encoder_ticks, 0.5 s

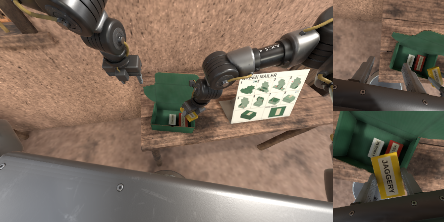R joints 106 12 -113 119 -60 -8 -23, 463 -58 174, 20 15 -97, 61 -79 0, 52. L joints 135 27 -114 133 -69 8 19, 465 201 343, 35 4 -93, 13 -99 1, 60. Torso joints 725. Base. Head 8 55. Camera 122 11 650, 57 8 -82, 14 -99 0
3260,2188,764,3405,1364,1955,1785,52,3586,2359,748,3557,1266,2141,2268,60,725,0,0,2048,2140,2673

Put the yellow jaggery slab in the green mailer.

3259,2191,763,3404,1365,1955,1781,49,3584,2356,748,3553,1266,2141,2267,60,725,0,0,2100,2138,2673
